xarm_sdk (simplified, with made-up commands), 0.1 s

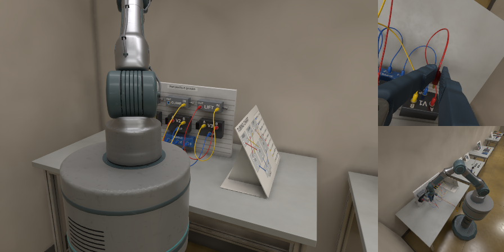R 506 380 219, -1 11 -99, -16 98 11, 11. Base. Camera -542 -455 593, 85 43 -31, 46 -89 3
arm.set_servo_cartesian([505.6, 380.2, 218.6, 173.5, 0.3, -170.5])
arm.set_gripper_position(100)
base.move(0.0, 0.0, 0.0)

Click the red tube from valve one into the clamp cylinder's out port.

arm.set_servo_cartesian([528.0, 329.1, 249.3, 177.0, 0.1, -173.2])
arm.set_gripper_position(73)
base.move(0.0, 0.1, 0.0)
